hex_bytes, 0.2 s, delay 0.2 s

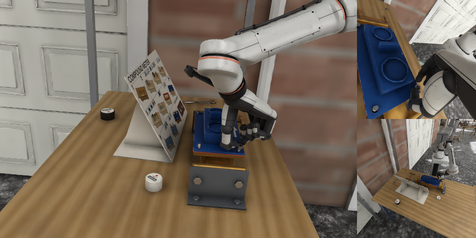R 188 399 744, 0 100 1, 80 0 60, 8, tips 24 45 155, 25 88 157, 9 62 104, -14 59 90, -31 57 80. Base. Camera 516, 2 40 92, 100 -6 0

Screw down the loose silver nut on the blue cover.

7DC7F181E7CF7FB7FFF108008008008008008008008008007F97F680E8097FF811800800800
